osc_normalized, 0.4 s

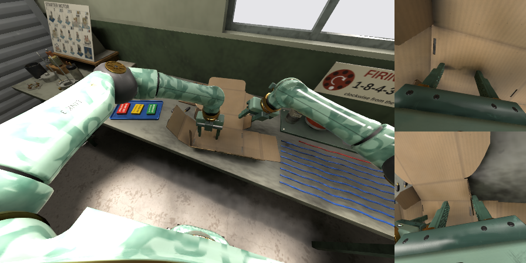R 611 -113 86, 31 34 -89, 16 -94 -30, 52. L 528 45 15, -5 0 -100, 1 -100 0, 70. Base. Camera 152 16 510, 61 13 -78, 22 -98 0

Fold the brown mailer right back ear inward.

[0.041, 0.205, -0.042, 0.156, 0.076, 0.074, 0.13, 0.000, 0.000, 0.000, 0.000, 0.000, 0.000, -0.27, 0.000, 0.000, 0.000]
